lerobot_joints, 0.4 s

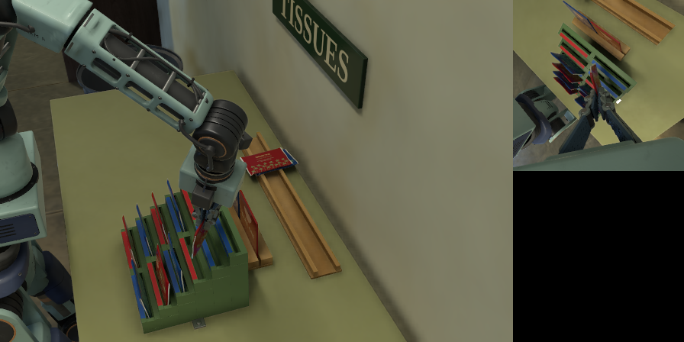R joints 65 32 31 102 0 65 -89, 387 -217 224, -4 37 -93, 79 -55 -26, 2. Torso joints 432. Base. Camera 218 -1031 971, 25 75 -61, 95 -32 -1
{"j1.pos": 65.3, "j2.pos": 31.9, "j3.pos": 31.2, "j4.pos": 102.5, "j5.pos": 0.4, "j6.pos": 64.6, "j7.pos": -89.2, "grip.pos": 2, "t1.pos": 431.7, "forward.pos": 0.0, "left.pos": 0.0, "turn_left.pos": 0.0}

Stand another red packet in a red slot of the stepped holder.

{"j1.pos": 68.3, "j2.pos": 28.4, "j3.pos": 36.6, "j4.pos": 108.1, "j5.pos": -4.4, "j6.pos": 60.1, "j7.pos": -101.0, "grip.pos": 2, "t1.pos": 431.6, "forward.pos": -0.2, "left.pos": -0.2, "turn_left.pos": 0.0}
